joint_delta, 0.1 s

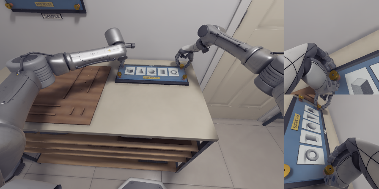R joints 75 40 -63 58 102 -59 -35, 823 -174 49, 0 1 -100, 49 87 1, 32, tips 15 26 134, 25 75 135, 6 75 135, -10 44 71. L joints 69 45 -68 85 45 -73 75, 805 212 48, 0 0 -100, -97 -26 0, 33, tips 15 -26 134, 25 -75 136, 7 -75 135, -11 -44 71. Torso joints 591. Base. Camera 135 9 508, 66 7 -75, 11 -99 0

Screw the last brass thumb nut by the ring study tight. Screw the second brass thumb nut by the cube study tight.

R500501499503499501503498t500501500i500498500m500498500r500500500 L500501500503500499500497t500498500i500503500m500503500r500500500 B500500500
